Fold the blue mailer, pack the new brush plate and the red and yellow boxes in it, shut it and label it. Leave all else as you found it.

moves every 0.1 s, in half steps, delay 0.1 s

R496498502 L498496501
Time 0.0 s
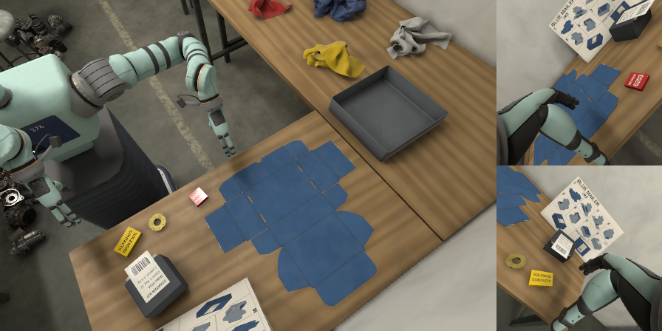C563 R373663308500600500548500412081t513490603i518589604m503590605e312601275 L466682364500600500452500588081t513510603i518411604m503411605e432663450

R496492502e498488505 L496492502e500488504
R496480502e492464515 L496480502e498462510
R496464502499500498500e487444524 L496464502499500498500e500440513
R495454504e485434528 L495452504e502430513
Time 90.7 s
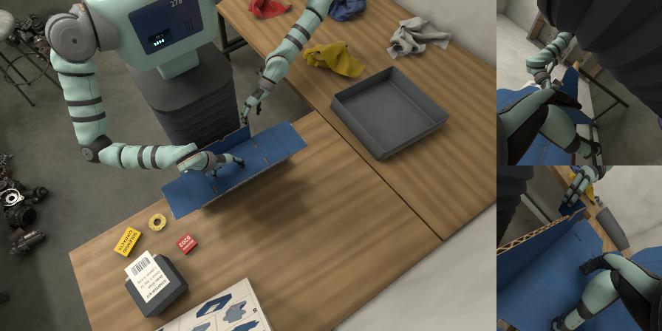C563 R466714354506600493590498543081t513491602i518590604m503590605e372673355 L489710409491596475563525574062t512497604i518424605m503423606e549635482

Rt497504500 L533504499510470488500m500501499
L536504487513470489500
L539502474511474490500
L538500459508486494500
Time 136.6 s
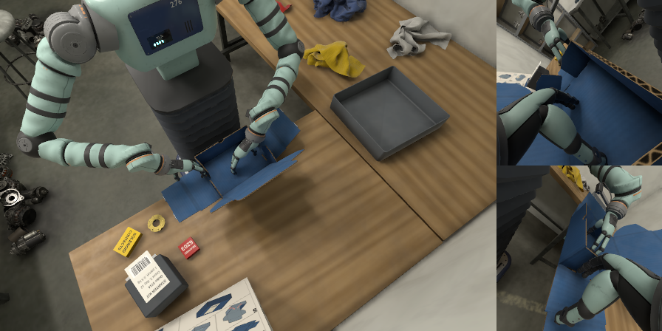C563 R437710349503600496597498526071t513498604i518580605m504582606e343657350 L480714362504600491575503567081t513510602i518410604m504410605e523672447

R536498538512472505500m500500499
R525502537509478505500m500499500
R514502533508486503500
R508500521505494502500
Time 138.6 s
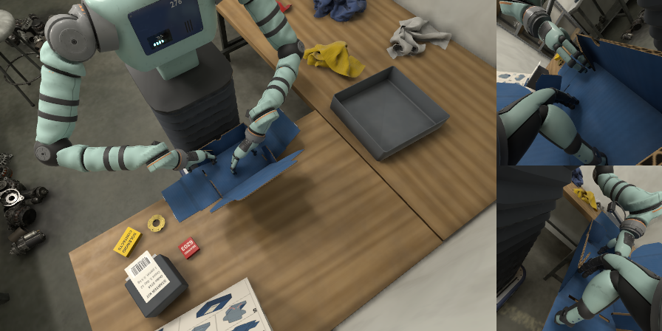C563 R443711358499600504591499542071t513498604i518581605m504581605e352659347 L480714362505600492575502567081t513510602i518410604m504410605e523672447

Lm501510503
R499498498t500497500i500503500m500502500
R493496490497504499500
R488494484495508498500t500497500i500503500m500502500
R486494480494508496500t500497500i500504499m500503500
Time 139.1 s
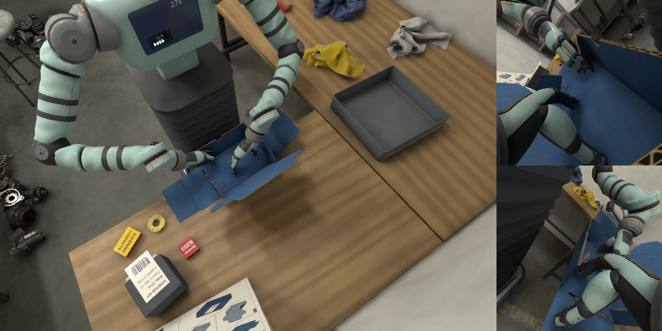C563 R441710356500600502592499539076t513495604i518585605m504583605e349658347 L480714362504600491575503567081t513510602i518410604m503410605e523672447

R486494480494508496500m500503500
R483494479494510496500t500496499i501505498m500505499
R479494479494512496500t500498500i501503499m500503500
R465496479491518495500t500497499i501504498m500504500
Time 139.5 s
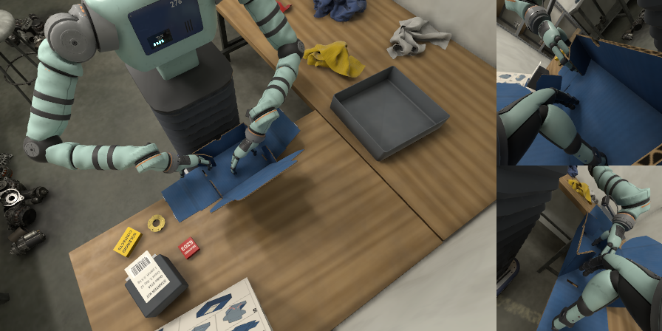C563 R437709351503600497595498532081t513491604i518589604m504588605e343656349 L480714362504600491575503567081t513510602i518410604m503410605e523672447

R455498482489524492500m500502500
R450500484488528490500i500501500
R454500487492526493500i499499501
R477494489510514502500i499497501 Lm501510502
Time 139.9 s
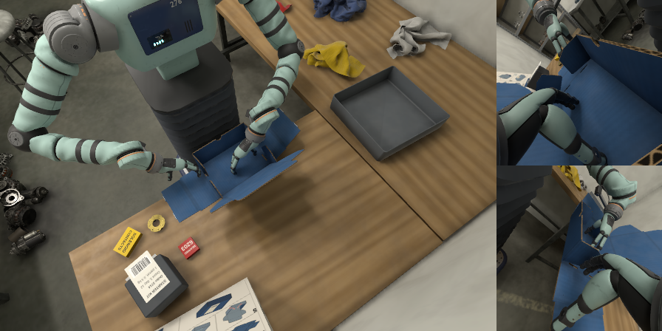C563 R427709347508599489599494513081t513489603i518592603m504589605e331654358 L480714362504600491574503567081t512510602i518410604m503410605e523672447

R504488489526502507500e513480467
R515484486534500510500e528482457
R515482486534500510500 Lt502495501
R514482487533502508500
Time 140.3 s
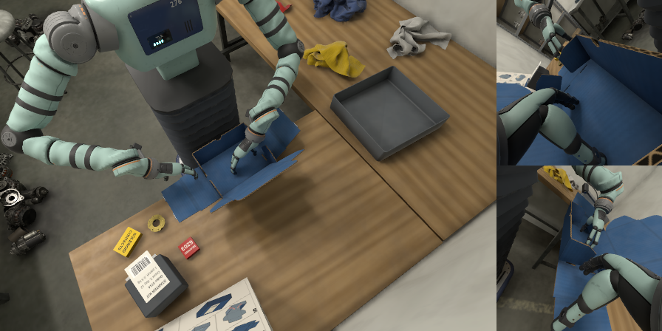C563 R428706345502599511599497511081t513489603i517589604m504590605e335649350 L480714362504600491575503567081t513510602i518410604m503410605e523672447

R514482488534504506500
R515480490535506503500
R515480490535508503500
R516482492532510502500
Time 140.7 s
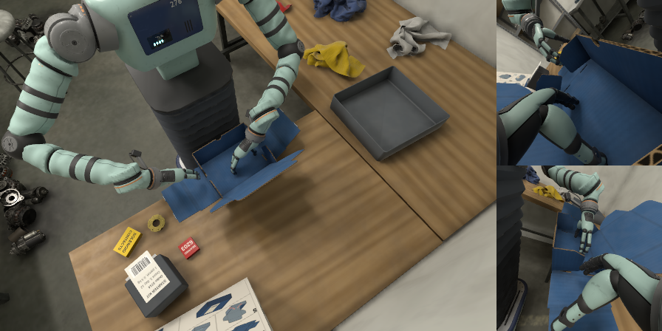C563 R431702344500593537600498505081t513489603i517589604m504590605e340648345 L480714362504600491575503567081t513510602i518410604m503410605e523672447

R517482494531512500500 Lm501510501
R518482496532514498500
R518482496530514494500
R517482498529516490500 Lm501510502
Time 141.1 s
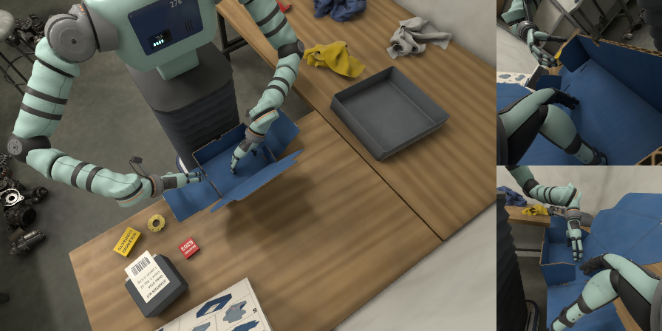C563 R435698343506581558600496495081t512489603i517589604m504590605e344649344 L480714362505600492575502567081t513510602i518410604m503410605e523672447

R516482501528518489500
R516486501526518489500
R518488500524518486500
R518490500523518484500
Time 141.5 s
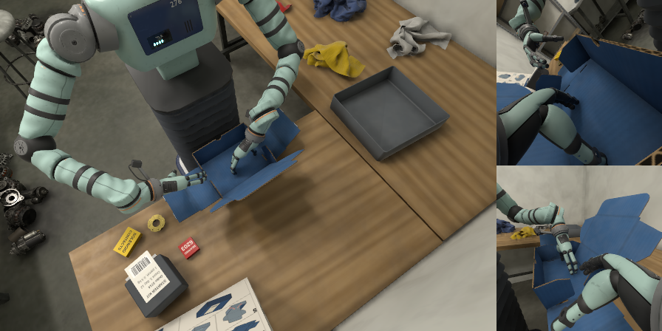C563 R439695343522566572597489480081t512489603i517589604m504590605e343654347 L480714362505600491575502567081t513510602i518410604m503410605e523672447

R520492499523518482500
R519494497521518479500
R519498497520518477500
R518500496520518477500 Lm501510503
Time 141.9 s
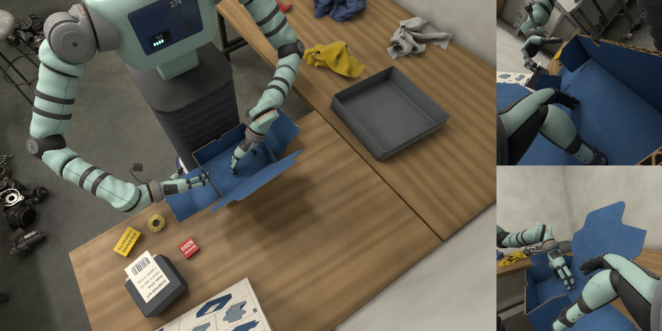C563 R443693343542549577591479464081t512489603i517589604m504590605e345662354 L480714362505600491575502567081t513510602i518410604m503410605e523672447

R518502496517518476500e518550547
R518504496516518474500e527558556
R516504497515514475500e533552553
R510502497508508485500e521530530
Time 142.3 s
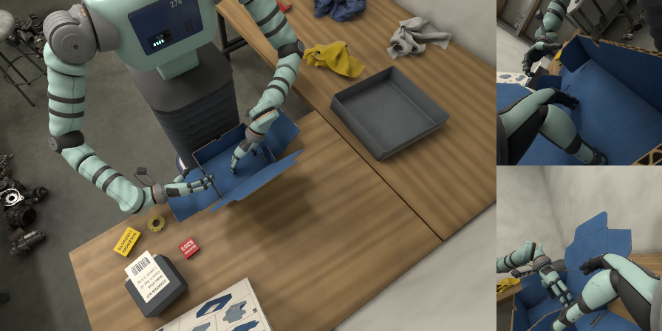C563 R447693342559529576580467450081t512489603i517589604m504590605e350673365 L480714362504600491575503567081t513510602i518410604m503410606e523672447

Re507508510
hold
hold
hold
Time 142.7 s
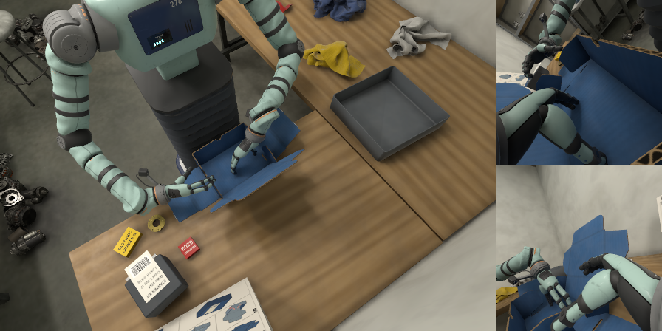C563 R448694342560527575579466449081t512489603i517589604m504590605e351674366 L480714362504600491575503567081t513510602i518410604m503410606e523672447

hold
R503498501 Lm502510501
R504498500
hold
R503498501
hold
Lm501510502
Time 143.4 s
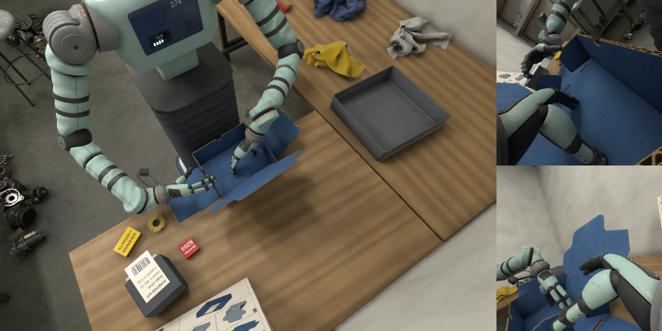C563 R448694342560527575579466449081t512489603i517589604m504590605e351674366 L480714362505600491575502567081t513510602i518410604m504410605e523672447

hold
Ri500501500
Rt500497499i500505499m500502499
Rt500490495i500512494m500508496
Rt500484491i500516490m500515491
Rt500484488i500513490m500517488
Rt499489490i500510491
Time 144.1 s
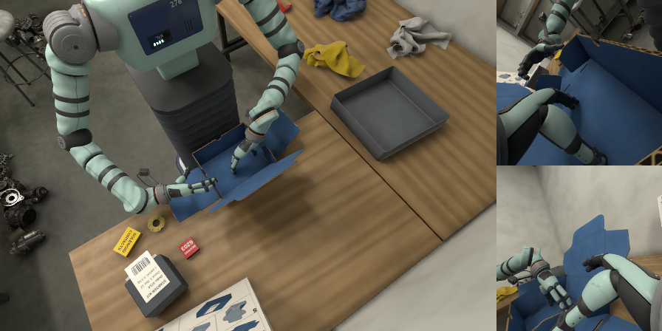C563 R448694342560527575579466449081t513475595i518604595m504603597e351674366 L480714362505600491575502567081t513510602i518410604m504410605e523672447

Rt499494494m500508494 Lm501510503
Rt500497497
Lt502495501
hold
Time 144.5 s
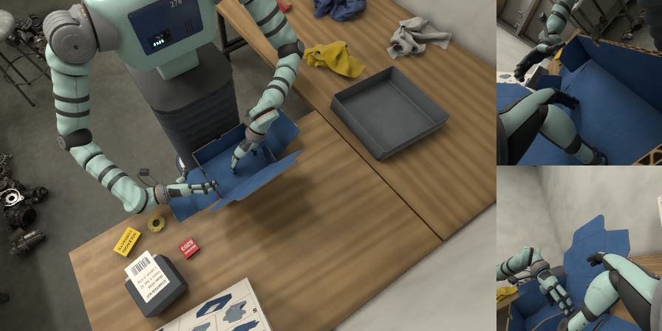C563 R448693342560527575579466449081t512469589i518610590m504611591e351674366 L480714362504600491575503566081t513510602i518410604m503410606e523672447

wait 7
Lm501510501
hold
hold
hold
hold
hold
R503500501
R507508505504502498500e512514514
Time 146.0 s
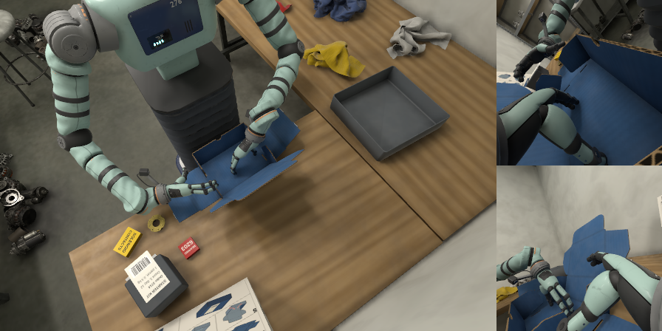C563 R448694342560527575579466449081t512469589i518610590m504611591e351674366 L480714362505600491575502567081t513510602i518410604m503410605e523672447

R513518509508504498500e522524527 Lm501510502
R515524513509504500500e523520524
R513524514510504502500
R503518516510506506500
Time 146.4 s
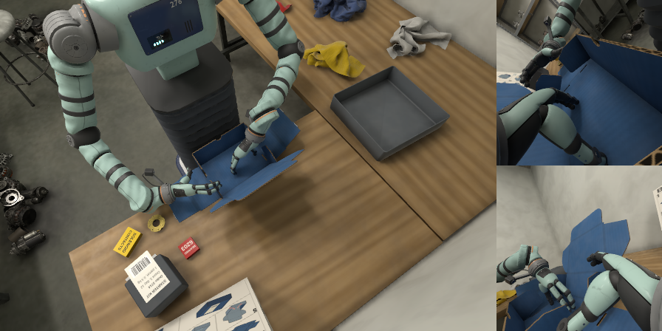C563 R451699344563522575577470444081t512469589i518610590m504611591e356678371 L480714362505600491575502567081t513510602i518410604m503410605e523672447

R493512521509506509500
R488504526506508508500 Lm501510503
R487502529503510505500
R487502529503510505500m499499500
